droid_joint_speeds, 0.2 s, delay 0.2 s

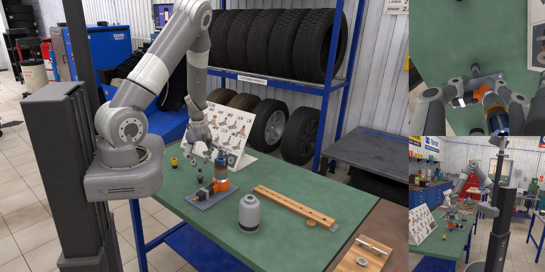R joints -34 40 27 123 -52 30 67, 302 376 116, 3 1 -100, 93 38 3, 32, tips 0 -28 176, 30 124 157, 0 26 178, -30 125 157. Torso joints 919. Base. Camera 229 -784 752, 8 91 -40, 100 -9 -2

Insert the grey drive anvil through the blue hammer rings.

[-0.04, 0.04, -0.04, -0.02, -0.02, -0.04, 0.04, 0.79, 0.000, 0.000, 0.000, 0.000, 0.000, 0.000, 0.000, 0.000, 0.000, 0.000, 0.000, 0.000, 0.000, 0.000, 0.000, 0.00]
